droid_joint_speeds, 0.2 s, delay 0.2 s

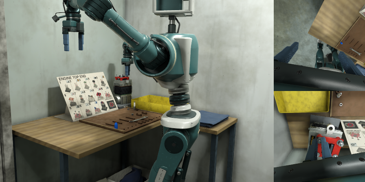R joints 80 57 -60 38 -111 99 162, 498 -612 1069, 0 0 -100, 8 100 -1, 12. L joints 141 43 -118 94 126 -97 44, 429 231 1283, 0 0 -100, 0 -100 0, 110. Torso joints 484. Base. Camera -300 1401 1330, 33 -93 -18, -94 -34 2

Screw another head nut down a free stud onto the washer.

[0.00, 0.02, 0.00, 0.03, 0.00, 0.02, 0.03, 0.76, 0.01, 0.00, 0.00, 0.01, 0.00, 0.00, 0.01, 0.00, 0.000, 0.000, 0.000, 0.00]
